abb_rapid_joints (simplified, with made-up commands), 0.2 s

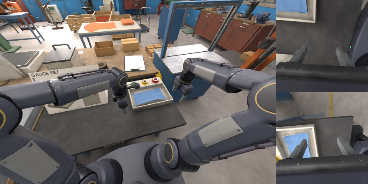R joints 17 2 2 104 -21 69 -99, 361 -364 950, 0 0 -100, -100 -2 0, 83. L joints -31 26 14 101 -21 70 -35, 358 -6 950, 0 -1 -100, -100 -1 0, 79. Torso joints 416. Base. Camera 47 -19 1426, 63 -15 -76, -23 -97 0
T_ROB_R: MoveAbsJ [16.8,1.9,1.8,104.4,-20.7,69.4,-99.5], v10, fine, tool0;
T_ROB_R: g_MoveTo 82.7;
T_ROB_L: MoveAbsJ [-30.7,25.8,14.1,100.6,-21.5,69.8,-34.9], v10, fine, tool0;
T_ROB_L: g_MoveTo 78.9;
Set_torso [415.9];
Set_base [0.0,0.0,0.0];

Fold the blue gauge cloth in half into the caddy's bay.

T_ROB_R: MoveAbsJ [17.1,0.7,1.5,104.2,-20.5,70.8,-100.5], v60, fine, tool0;
T_ROB_R: g_MoveTo 89.9;
T_ROB_L: MoveAbsJ [-30.0,23.5,14.3,101.9,-20.8,70.9,-35.8], v80, fine, tool0;
T_ROB_L: g_MoveTo 90.1;
Set_base [0.0,-0.1,0.0];
